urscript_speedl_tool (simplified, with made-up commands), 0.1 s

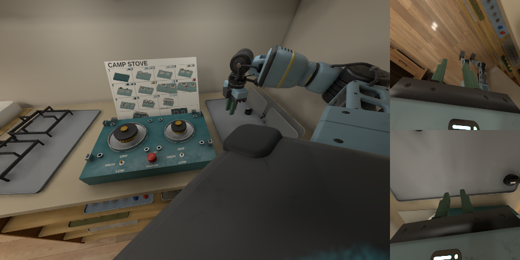R 161 369 485, -1 100 -1, 31 0 -95, 25. L -424 252 -127, 0 100 0, 71 0 71, 38. Base. Head -46 46. Camera 473, 0 72 69, 100 0 0

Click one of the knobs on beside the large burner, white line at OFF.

right: speedl(in_tool([0.213, -0.096, 0.042, -0.04, 0.00, 0.57]), a=5)
right: rq_move(197)
left: speedl(in_tool([0.000, 0.000, 0.000, 0.00, 0.00, 0.00]), a=5)
left: rq_move(167)
set_base([0.000, 0.000, 0.00])
set_head([0.00, 0.00])
